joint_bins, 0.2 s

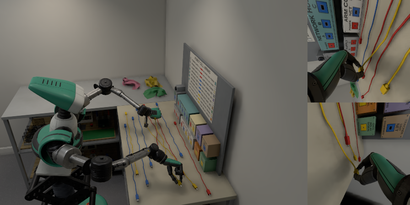R joints 111 45 -113 90 39 -66 34, 675 -312 56, 18 -68 -71, 97 26 0, 4, tips 15 32 124, 16 58 126, 6 45 63, -10 42 56, -22 42 51. L joints 118 43 -123 92 44 -75 46, 644 334 58, 2 71 -71, -100 3 0, 4, tips 15 -32 125, 16 -58 126, 7 -45 65, -10 -42 58, -22 -41 52. Torso joints 189. Base. Camera 405 -1278 1091, 12 87 -48, 99 -14 -1

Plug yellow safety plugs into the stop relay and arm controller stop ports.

142 141 127 143 137 145 105 0 128 129 128 128 128 128 128 128 129 128 128 128 128 128 129 142 142 128 147 127 143 107 0 128 128 128 128 128 128 128 128 128 128 128 128 128 128 128 128 128 128 128
